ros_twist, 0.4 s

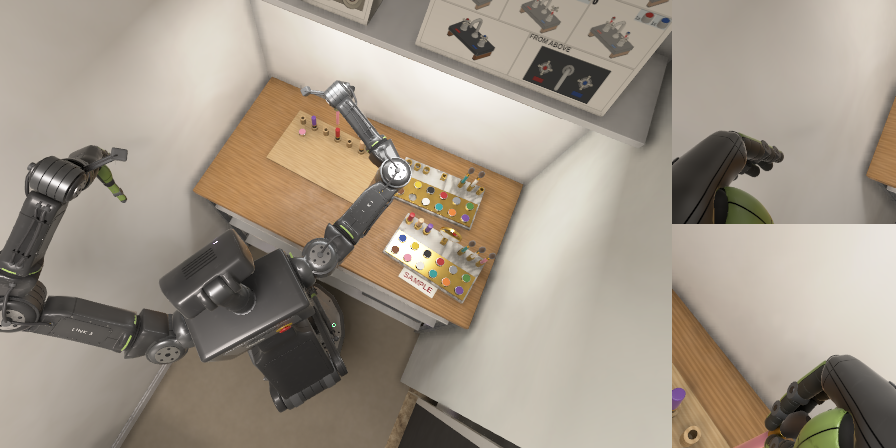R 537 -541 214, 1 0 -100, 80 -60 1, 2, tips 16 37 124, 23 53 125, 6 55 125, -9 41 58, -21 40 53. L 401 129 535, 0 0 -100, -100 0 0, 96, tips 15 12 123, 21 -106 124, 4 -106 125, -13 -107 122, -28 -104 102. Base. Camera -180 -152 1304, 28 -15 -95, -48 -88 0

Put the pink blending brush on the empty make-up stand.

right_twist: {linear: {x: -0.171, y: -0.162, z: 0.048}, angular: {x: 0.00, y: 0.01, z: -0.26}}
right_gripper: {position: 0.000}
right_thumb: {thumb_x: 0.000, thumb_y: 0.000, thumb_z: 0.000}
right_index: {index_x: 0.000, index_y: 0.000, index_z: 0.000}
right_middle: {middle_x: 0.000, middle_y: 0.000, middle_z: 0.000}
right_ring: {ring_x: 0.000, ring_y: 0.000, ring_z: 0.000}
right_little: {little_x: -0.001, little_y: 0.002, little_z: -0.003}
left_twist: {linear: {x: -0.001, y: 0.000, z: 0.000}, angular: {x: 0.00, y: 0.00, z: 0.00}}
left_gripper: {position: 0.096}
left_thumb: {thumb_x: 0.000, thumb_y: 0.000, thumb_z: 0.000}
left_index: {index_x: 0.000, index_y: 0.000, index_z: 0.000}
left_middle: {middle_x: 0.000, middle_y: 0.000, middle_z: 0.000}
left_ring: {ring_x: 0.000, ring_y: 0.000, ring_z: 0.000}
left_little: {little_x: 0.000, little_y: 0.000, little_z: 0.000}
cmd_vel: {linear: {x: 0.000, y: 0.000}, angular: {z: 0.000}}
